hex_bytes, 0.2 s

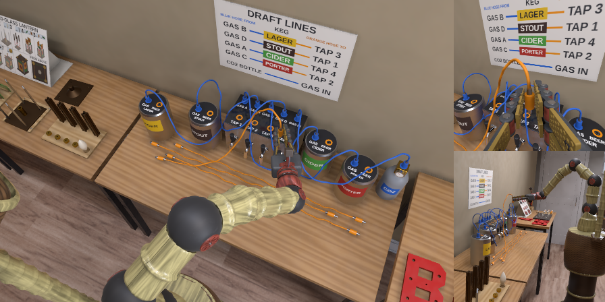R 126 1054 722, -1 19 98, 100 -2 2, 16. Base. Camera 2242, -5 85 53, 100 6 0

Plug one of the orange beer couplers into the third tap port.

7E8754AB572D86A81FFFF800800800
